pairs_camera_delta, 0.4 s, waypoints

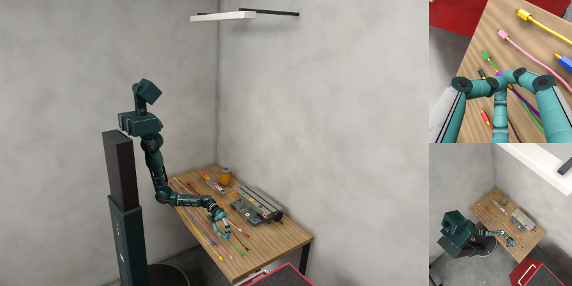R 70 511 1487, 41 84 -36, -36 51 78, 0, tips 0 1 145, 10 5 150, -9 5 151. Base. Camera 1940, 2 -93 -37

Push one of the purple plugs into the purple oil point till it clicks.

position x=+0 y=-2 z=-1 grip=+47 thumb thumb_x=+0 thumb_y=+22 thumb_z=-18 index index_x=-40 index_y=-23 index_z=-43 middle middle_x=+41 middle_y=-23 middle_z=-45 | base forward=+0 left=+0 turn_left=+0.0
